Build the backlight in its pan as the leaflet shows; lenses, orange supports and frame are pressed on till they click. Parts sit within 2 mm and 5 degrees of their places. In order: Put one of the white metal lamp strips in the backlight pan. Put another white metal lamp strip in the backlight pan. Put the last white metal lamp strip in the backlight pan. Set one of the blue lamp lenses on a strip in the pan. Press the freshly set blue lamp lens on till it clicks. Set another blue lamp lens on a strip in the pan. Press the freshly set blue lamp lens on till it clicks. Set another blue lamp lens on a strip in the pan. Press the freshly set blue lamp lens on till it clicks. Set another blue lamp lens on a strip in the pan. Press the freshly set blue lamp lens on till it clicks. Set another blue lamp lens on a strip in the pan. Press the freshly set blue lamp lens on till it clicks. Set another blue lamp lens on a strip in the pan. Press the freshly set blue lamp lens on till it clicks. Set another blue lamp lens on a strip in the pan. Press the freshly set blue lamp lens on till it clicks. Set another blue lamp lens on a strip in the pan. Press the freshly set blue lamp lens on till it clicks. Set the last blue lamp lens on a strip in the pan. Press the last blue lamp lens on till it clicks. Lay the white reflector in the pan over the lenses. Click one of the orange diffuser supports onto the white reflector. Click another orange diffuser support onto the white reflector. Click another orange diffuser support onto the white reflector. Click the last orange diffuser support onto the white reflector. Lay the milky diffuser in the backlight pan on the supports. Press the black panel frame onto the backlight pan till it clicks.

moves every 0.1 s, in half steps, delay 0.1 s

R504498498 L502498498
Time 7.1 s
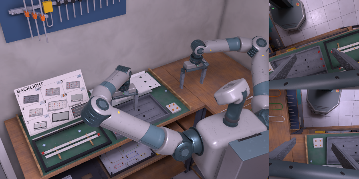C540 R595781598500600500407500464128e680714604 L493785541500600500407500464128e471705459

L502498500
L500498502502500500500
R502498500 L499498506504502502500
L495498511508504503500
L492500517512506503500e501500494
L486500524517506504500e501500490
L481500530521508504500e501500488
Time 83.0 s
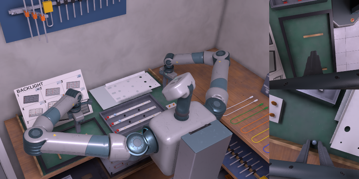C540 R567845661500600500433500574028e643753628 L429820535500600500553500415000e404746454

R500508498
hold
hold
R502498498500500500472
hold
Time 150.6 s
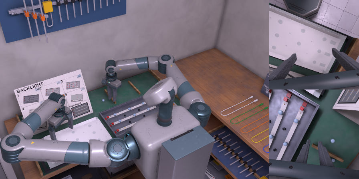C540 R465833625500600499421501562028e552757616 L409820526500600500452500412128e383748446

R417518557
R442532540
R468544523
R485544514
R496534504
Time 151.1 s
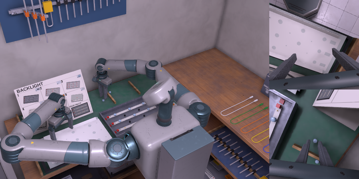C540 R456840632500600499421501562028e538762610 L410820526500600500452500412128e383748446

R500518502
hold
hold
hold
R504508500
R504516498
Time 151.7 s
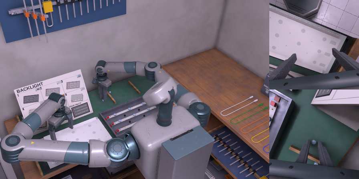C540 R455842632500600500421500562028e538764609 L410820526500600500452500412128e383748446

R504522498
R504522498
hold
R504508500
hold
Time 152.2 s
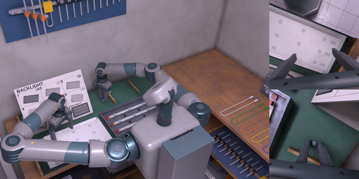C540 R456845632500600500421500562028e538766609 L409820526500600500452500412128e383748446

hold
R502498500500500500472
hold
hold
hold
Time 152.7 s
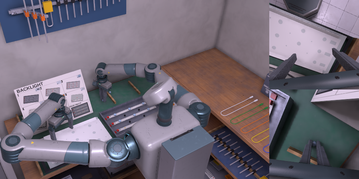C540 R456846632500600500421500562016e537766609 L410820526500600500452500412128e383748446

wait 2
R504476498
R508452495
R522428484
R545422465e549446525
R575440442e580448538
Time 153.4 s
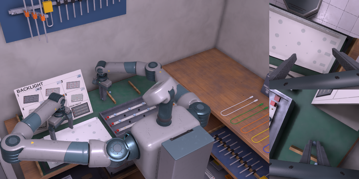C540 R458837630500600500421499562016e541761611 L409820526500600500452500412128e383748446

R599464424
R615486410
R623494405
R623498403
R623498401
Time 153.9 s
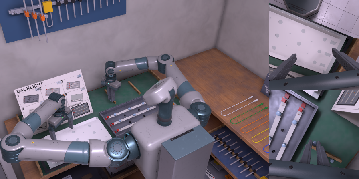C540 R476833616499600501421498561016e563754620 L410820527500600500452500412128e383748446

R625500401
R625498401e584488514
R625500401
R625500401
R621502403
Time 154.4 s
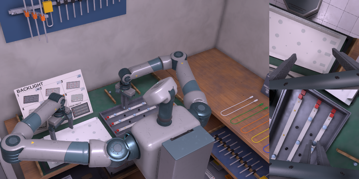C540 R499833597499600501421499561016e581751623 L410820526500600500452500412128e383748446

R615504410
R593516426e549504503
R569532445e526516501
R541544468
R522546482
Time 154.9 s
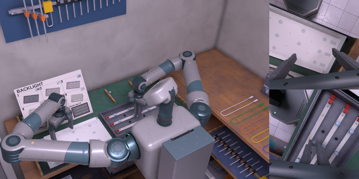C540 R517836582499600500421499562016e590753623 L410820526500600500452500412128e383748446

R511534493
hold
hold
hold
hold
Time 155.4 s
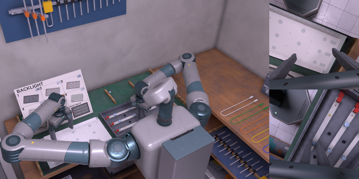C540 R519841581500600500421500562016e590756624 L410820526500600500452500412128e383748446

R502508498
R502516498
hold
R502508500500500500510
R502502500500500500507
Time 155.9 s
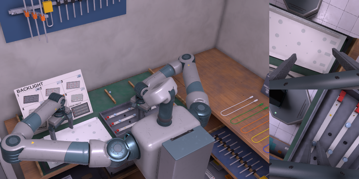C540 R519843581500600500421500562026e590757624 L410820526500600500452500412128e383748446

hold
hold
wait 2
R502486500
R502474500
R502472500
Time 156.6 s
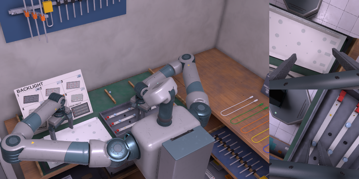C540 R519842581500600500421500562023e590757624 L410820527500600500452500412128e383748446

hold
hold
hold
hold
R502498500502500500477
hold
